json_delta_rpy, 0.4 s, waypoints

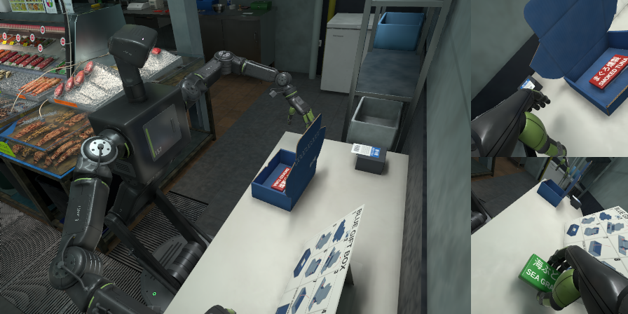R 500 -389 73, 0 1 -100, 19 98 1, 51, tips 15 13 125, 21 79 125, 4 80 125, -13 80 122, -27 77 109. L 418 526 156, 0 0 -100, -95 30 1, 86, tips 15 4 125, 21 -98 126, 4 -97 125, -13 -98 121, -27 -97 106. Base. Camera 740 -616 870, -41 69 -60, 88 46 -7

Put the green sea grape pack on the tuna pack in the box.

{"right": {"position": {"x": 0.2, "y": 2.6, "z": 1.3}, "rotation": {"roll": -0.1, "pitch": 0.0, "yaw": 0.0}, "grip": 0.38, "thumb": {"thumb_x": 0.2, "thumb_y": 11.2, "thumb_z": -1.1}, "index": {"index_x": -0.1, "index_y": -6.2, "index_z": -0.7}, "middle": {"middle_x": 0.0, "middle_y": -3.0, "middle_z": -0.4}, "ring": {"ring_x": 0.0, "ring_y": -1.3, "ring_z": -0.1}, "little": {"little_x": 0.0, "little_y": -0.2, "little_z": 0.0}}, "left": {"position": {"x": 0.2, "y": 2.9, "z": -1.7}, "rotation": {"roll": -0.2, "pitch": 0.0, "yaw": 0.0}, "thumb": {"thumb_x": 0.1, "thumb_y": 0.0, "thumb_z": 0.0}, "middle": {"middle_x": 0.1, "middle_y": -0.8, "middle_z": 0.5}, "ring": {"ring_x": 0.0, "ring_y": -0.2, "ring_z": 0.0}, "little": {"little_x": -0.7, "little_y": -1.7, "little_z": -0.5}}, "base": {"forward": -0.3, "left": 61.2, "turn_left": -1.0}}
